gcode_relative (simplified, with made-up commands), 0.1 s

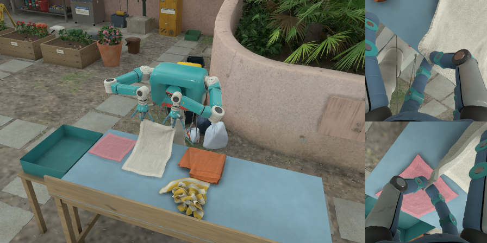R 411 -158 1003, 7 0 -100, 100 -2 7, 1, tips 0 -7 122, 83 0 119, 0 8 122, -85 0 118. L 414 78 1002, 13 -2 -99, 99 -2 13, 0, tips 0 14 121, 76 0 122, 0 5 123, -76 0 121. Base. Camera 1985 535 2095, -82 -21 -54, -28 96 5

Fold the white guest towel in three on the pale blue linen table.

T1 G91 G1 X0.0 Y-0.2 Z-2.8 A0.0 B0.0 C0.0 S0.3
T2 G91 G1 X-1.7 Y0.3 Z-2.7 A0.0 B0.0 C0.3 S0.0
